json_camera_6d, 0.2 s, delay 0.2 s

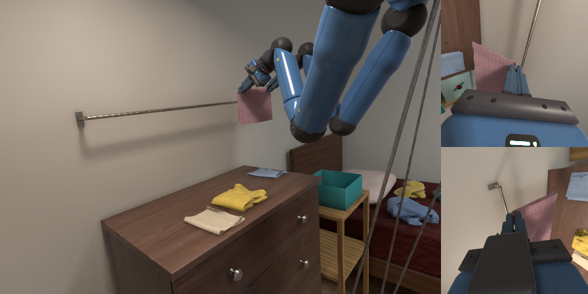R 232 -276 1155, -53 48 69, 46 85 -23, 8. L 92 -237 1017, -54 48 69, -46 -86 23, 2. Base. Camera 558, -10 -98 -18
{"right": {"position": [0.232, -0.276, 1.155], "rotation": [0.706, -0.197, 0.680, 0.464, 0.854, -0.234], "gripper": 0.008}, "left": {"position": [0.092, -0.237, 1.017], "rotation": [-0.702, 0.194, -0.686, -0.461, -0.857, 0.230], "gripper": 0.002}, "base": [0.000, 0.000, 0.000]}

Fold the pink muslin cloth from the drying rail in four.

{"right": {"position": [0.239, -0.232, 1.158], "rotation": [0.706, -0.199, 0.680, 0.499, 0.821, -0.277], "gripper": 0.005}, "left": {"position": [0.097, -0.193, 1.020], "rotation": [-0.701, 0.195, -0.686, -0.495, -0.825, 0.272], "gripper": 0.005}, "base": [0.000, 0.000, 0.000]}
